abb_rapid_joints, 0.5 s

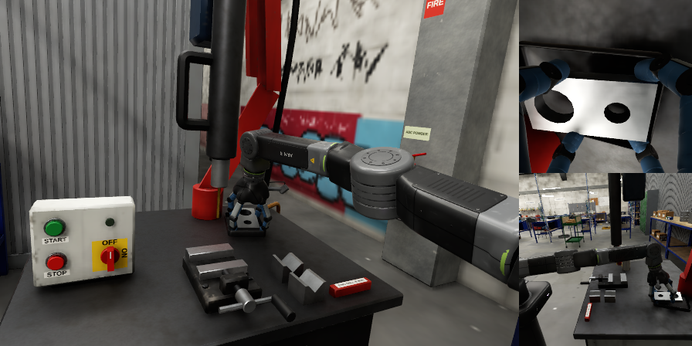R joints 8 81 71 24 102 -75 76, 780 28 832, 30 -8 -95, -46 86 -21, 85, tips 0 -54 146, 49 -4 146, -3 48 146, -47 3 146. Camera -36 416 1157, 87 -45 -19, -44 -89 8
MoveAbsJ [8.2,80.8,70.7,24.5,102.3,-75.2,76.4], vmax, fine, tool0;
g_MoveTo 85.4;
Set_thumb [0.0,-53.7,146.3];
Set_index [49.2,-3.7,146.4];
Set_middle [-3.3,47.7,146.3];
Set_ring [-47.5,3.0,146.3];

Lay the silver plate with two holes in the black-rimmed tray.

MoveAbsJ [7.9,80.9,70.9,23.7,102.6,-76.4,75.8], vmax, fine, tool0;
g_MoveTo 70.0;
Set_thumb [0.0,-36.8,143.5];
Set_index [22.3,14.0,138.4];
Set_middle [15.6,25.5,140.2];
Set_ring [-26.5,-15.2,140.3];
